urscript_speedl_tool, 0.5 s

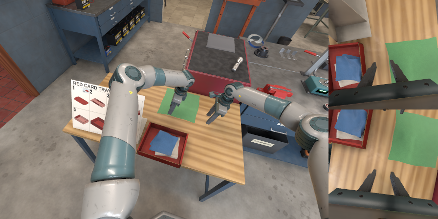R 335 740 542, -17 98 4, 24 0 97, 52. L 104 741 602, -17 98 4, 25 0 97, 52. Base. Camera 1650, 6 78 62, 100 -8 0

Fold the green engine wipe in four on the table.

speedl(in_tool([0.000, 0.000, 0.000, 0.00, 0.00, 0.00]), a=5) # right
rq_move(151) # right
speedl(in_tool([0.000, 0.000, 0.000, 0.00, 0.00, 0.00]), a=5) # left
rq_move(152) # left
set_base([0.196, 0.022, 0.003])
